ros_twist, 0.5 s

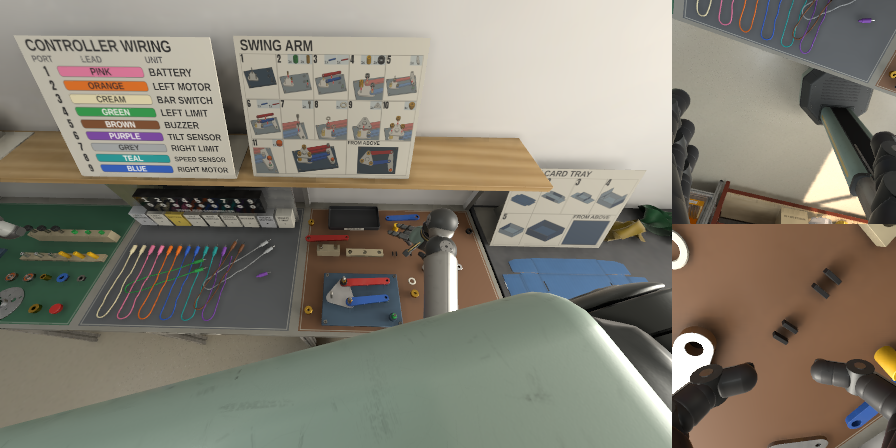R 427 -378 850, 16 -4 -99, 88 47 12, 35, tips 0 -27 129, 23 103 129, 0 25 130, -23 101 131. L 361 429 1343, 0 0 -100, 0 -100 0, 126, tips 0 76 145, 23 -74 147, 0 -74 147, -23 -74 147. Base. Head -13 56. Camera 122 -15 1577, 54 -13 -83, -22 -97 0

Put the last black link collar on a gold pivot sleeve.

right_twist: {linear: {x: 0.040, y: -0.178, z: -0.026}, angular: {x: 0.06, y: -0.03, z: -0.48}}
right_gripper: {position: 0.035}
right_thumb: {thumb_x: 0.000, thumb_y: 0.000, thumb_z: 0.000}
right_index: {index_x: 0.000, index_y: 0.000, index_z: 0.000}
right_middle: {middle_x: 0.000, middle_y: 0.000, middle_z: 0.000}
right_ring: {ring_x: 0.000, ring_y: 0.000, ring_z: 0.000}
left_twist: {linear: {x: 0.001, y: 0.000, z: 0.000}, angular: {x: 0.00, y: 0.00, z: 0.00}}
left_gripper: {position: 0.126}
left_thumb: {thumb_x: 0.000, thumb_y: 0.000, thumb_z: 0.000}
left_index: {index_x: 0.000, index_y: 0.000, index_z: 0.000}
left_middle: {middle_x: 0.000, middle_y: 0.000, middle_z: 0.000}
left_ring: {ring_x: 0.000, ring_y: 0.000, ring_z: 0.000}
cmd_vel: {linear: {x: 0.000, y: 0.000}, angular: {z: 0.000}}
head: {pan: 0.00, tilt: 0.00}
